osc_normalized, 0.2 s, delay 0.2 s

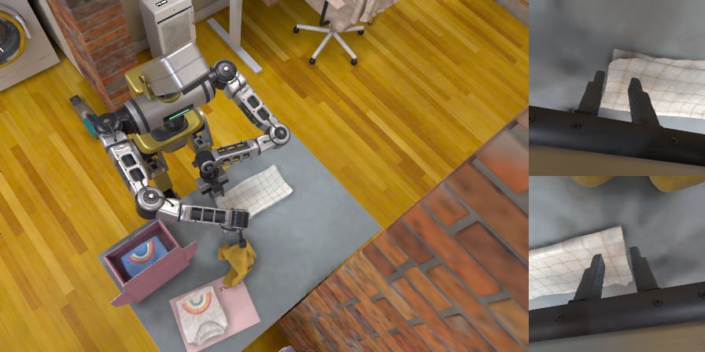R 468 -8 56, -29 7 -95, -7 -100 -5, 33. L 349 1 56, 30 2 -96, 7 100 5, 32. Base. Camera 874 -293 1546, -30 30 -90, 57 82 8

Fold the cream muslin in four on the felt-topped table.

[0.000, -0.001, -0.046, -0.001, 0.021, 0.001, 0.39, 0.016, -0.001, -0.045, 0.001, -0.018, 0.017, 0.37, 0.000, 0.000, 0.000]
